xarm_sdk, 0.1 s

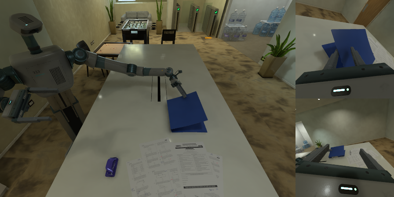R 563 -64 432, 60 80 -7, 73 -58 -36, 128. L 733 774 102, 88 -14 -46, 18 -80 57, 50. Camera 1192 -41 842, -57 50 -65, 67 74 -2
right.set_servo_cartesian([562.8, -63.9, 431.5, -101.3, -68.3, -26.3])
right.set_gripper_position(850)
left.set_servo_cartesian([733.4, 773.7, 102.0, 128.9, -42.5, 52.5])
left.set_gripper_position(330)

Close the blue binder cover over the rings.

right.set_servo_cartesian([562.6, -63.8, 431.6, -101.1, -68.4, -26.5])
left.set_servo_cartesian([749.2, 788.1, 76.0, 125.6, -36.2, 65.0])
left.set_gripper_position(329)
